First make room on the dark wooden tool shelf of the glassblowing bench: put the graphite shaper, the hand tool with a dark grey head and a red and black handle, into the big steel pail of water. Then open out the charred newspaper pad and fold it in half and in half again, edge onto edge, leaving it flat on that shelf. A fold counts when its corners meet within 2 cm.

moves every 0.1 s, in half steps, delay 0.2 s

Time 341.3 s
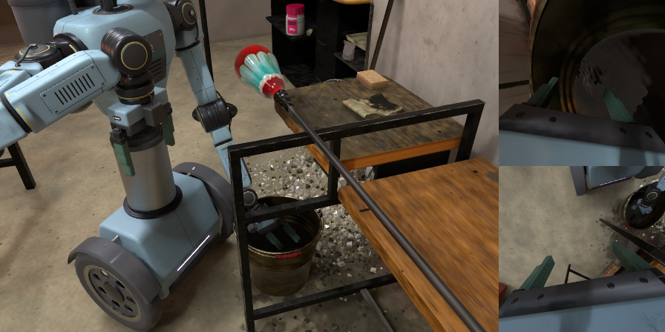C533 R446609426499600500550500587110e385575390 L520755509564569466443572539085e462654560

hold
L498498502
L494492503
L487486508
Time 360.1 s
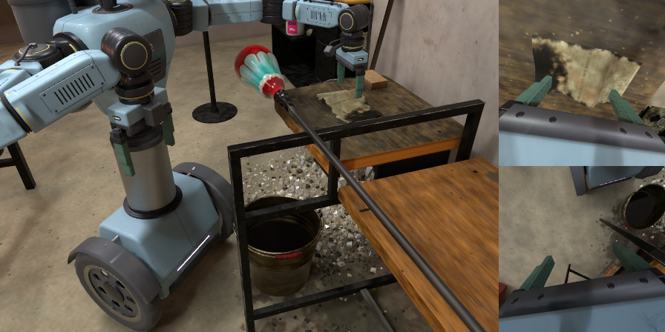C533 R446609426499600500550500587110e385575390 L571637556501600500472500596107e515582607

hold
L498518502
L498536502500500502500
L497546504500502502500e498510502
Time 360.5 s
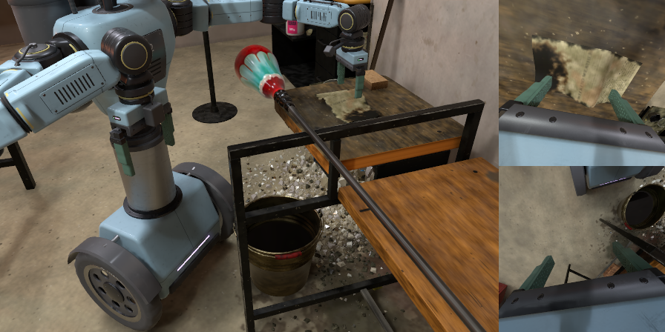C533 R446609426499600500550500587110e385575390 L571638556501600500472500596107e515583607

L496546501e500508500
L496540501
L498532500
L500518500
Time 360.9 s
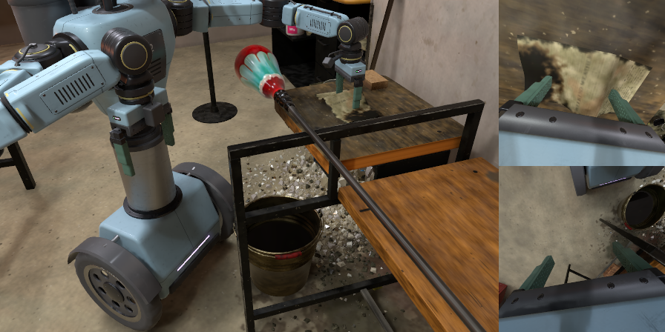C533 R446609426499600500550500587110e385575390 L570647557500600500473500596107e515585607

hold
L500500500500500500497
hold
hold
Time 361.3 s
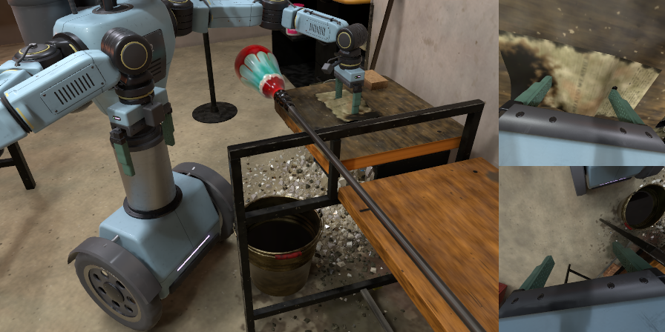C533 R446609426499600500550500587110e385575390 L570650557500600500473500596106e514586607

hold
hold
hold
L500500498500500500503
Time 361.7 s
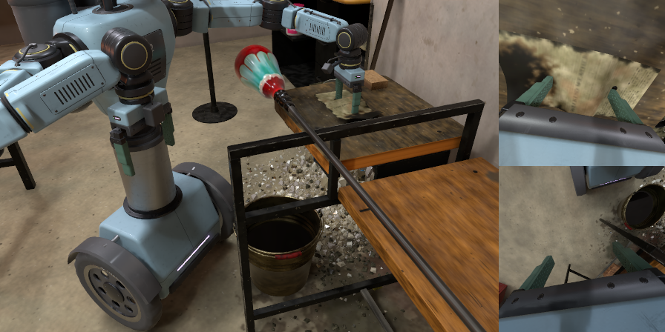C533 R446609426499600500550500587110e385575390 L570650557500600500473500596104e514586607

hold
hold
L500500500500500500497
hold
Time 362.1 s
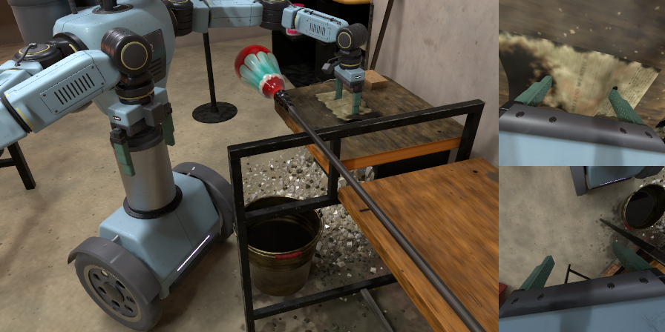C533 R446609426499600500550500587110e385575390 L570650557500600500473500596107e515586607

hold
hold
L500502500
L500506500
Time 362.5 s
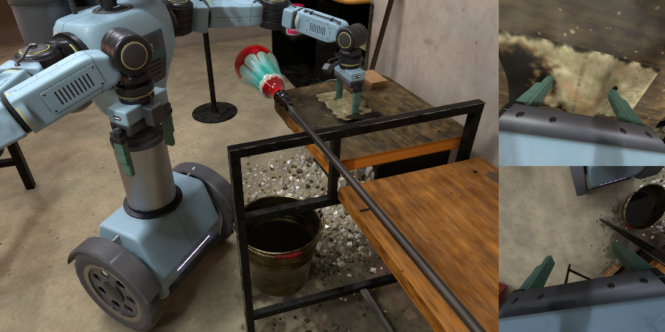C533 R446609426499600500550500587110e385575390 L570650557500600500473500596104e515586607

L500510500500500500503
L500512500
hold
L500512502498500502497
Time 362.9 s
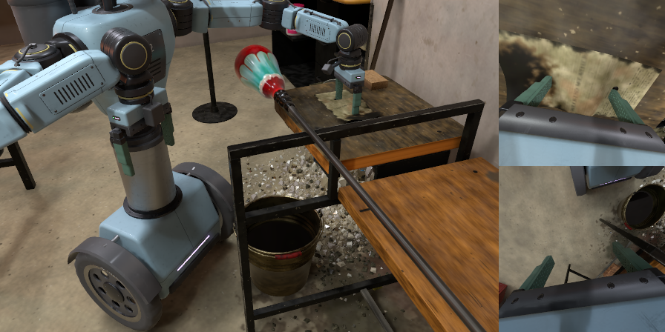C533 R446609426499600500550500587110e385575390 L570650557500600500473500596107e515587607

hold
hold
hold
hold
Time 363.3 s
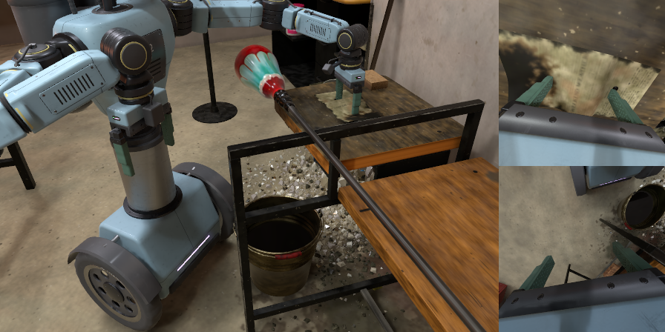C533 R446609426499600500550500587110e385575390 L570650557500600500473500596104e515587606

hold
L498512502500500500500
L497512504500500500490
hold
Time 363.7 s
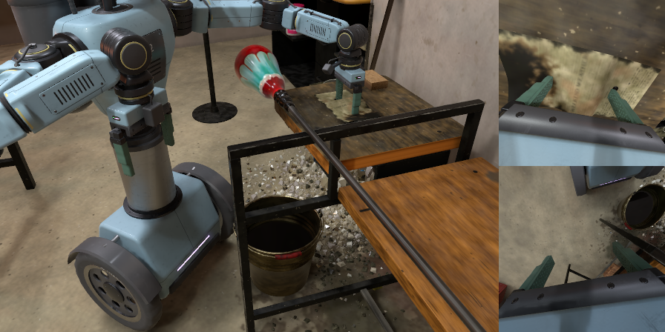C533 R446609426499600500550500587110e385575390 L570650557500600500473500596104e515587607

L497512504500500502490
L497512504500500502490
L497512506500500500490
L497512506500500500490
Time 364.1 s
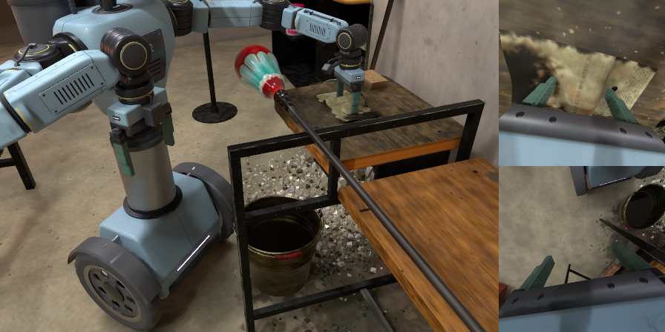C533 R446609426499600500550500587110e385575390 L570650557500600500473500596085e515587607

L499512506500500502490
L499512504500500502490
L499512504500500500490
L497512506500500500490
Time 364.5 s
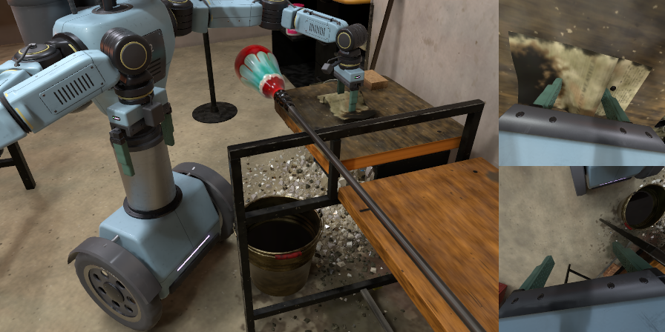C533 R446609426499600500550500587110e385575390 L570650558500600500473500596065e514587607

L497512504500500502490
hold
hold
L498512502500500500490
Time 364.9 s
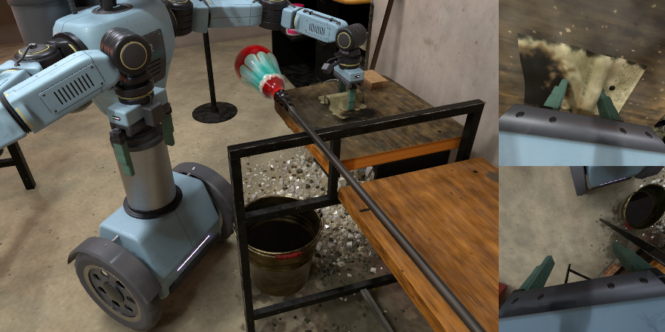C533 R446609426499600500550500587110e385575390 L570650558500600500473500596053e514587608

L498512502500500500490
L500512502500500502497
hold
hold
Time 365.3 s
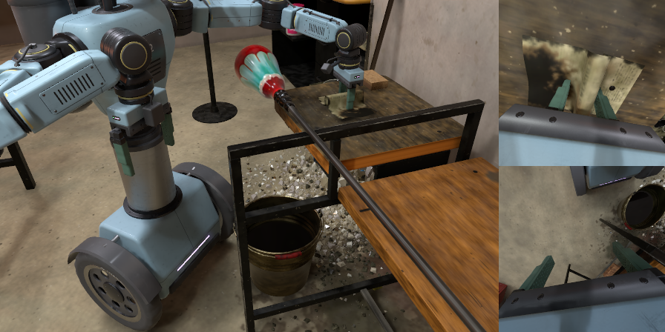C533 R446609426499600500550500587110e385575390 L570650558500600500473500596042e514587608

hold
L498512502502500500490
L498504502502500500490
L497496504500500502490
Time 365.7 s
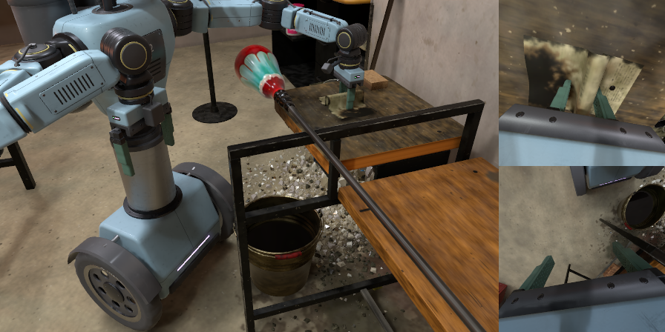C533 R446609426499600500550500587110e385575390 L570650558500600500473500596031e514587608

L500488502500500500490
L500482500500500500490
L500482500500500500490
L500484502500500500492
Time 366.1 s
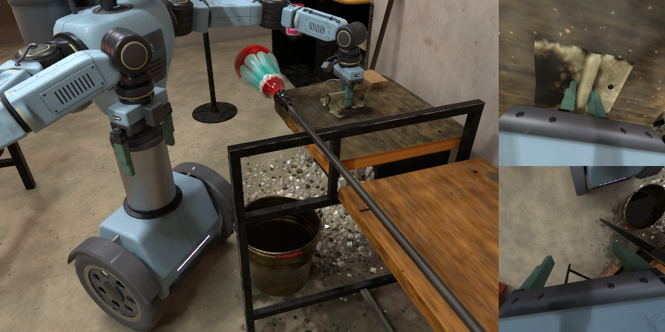C533 R446609426499600500550500587110e385575390 L569648558500600501474499596017e514586608

L500484502500500500495
L500486500
L500490498
L500490498
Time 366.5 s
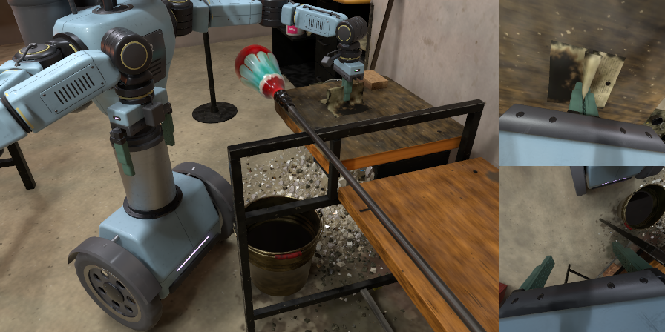C533 R446609426499600500550500587110e385575390 L569645559500600501474499596002e514585609

L502488498504510501500
L504486499508524499500
L508480497512538498500
L512470498515552496500
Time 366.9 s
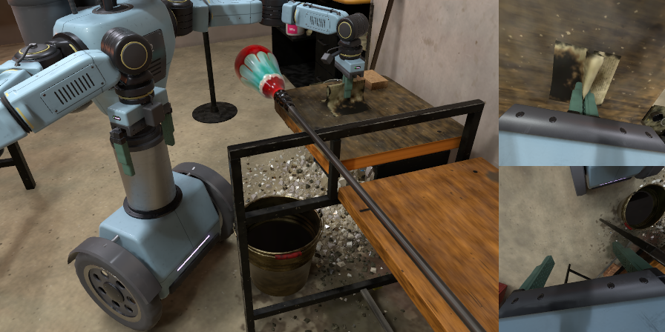C533 R446609426499600500550500587110e385575390 L570643558500600502479497598002e514584608

L515464494519562495500
L515462494521566495500
L517460494521568495500e506472487
L517460494521568493500
